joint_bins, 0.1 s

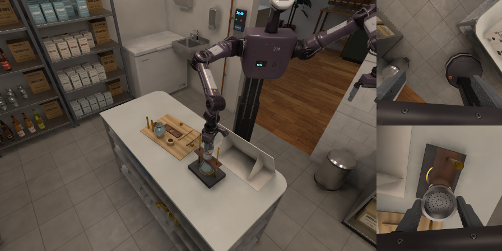R joints 94 39 -118 66 -67 13 54, 581 -322 240, 0 0 -100, 91 -42 0, 57. L joints -23 139 22 90 -78 44 115, 482 394 534, 0 0 -100, 0 -100 0, 110. Torso joints 918. Base. Camera 1409 -355 1087, -76 -8 -65, -10 99 0

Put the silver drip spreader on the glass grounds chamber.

128 128 128 128 128 128 128 106 128 128 128 128 128 128 128 255 128 128 128 128
